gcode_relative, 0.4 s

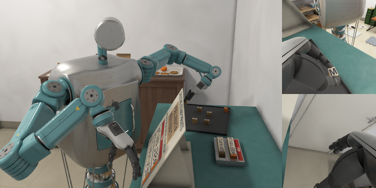R 468 -239 176, 0 0 -100, 100 0 0, 96, tips 15 -12 123, 21 106 124, 4 106 125. L 107 562 79, -57 -13 -81, -26 97 2, 9, tips 16 -30 124, 15 -63 125, 7 -44 64. Base. Camera 1032 -710 650, -68 66 -32, 71 71 -3

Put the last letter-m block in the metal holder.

T2 G91 G1 X54.5 Y-41.0 Z11.3 A4.2 B1.2 C14.4 S0.0
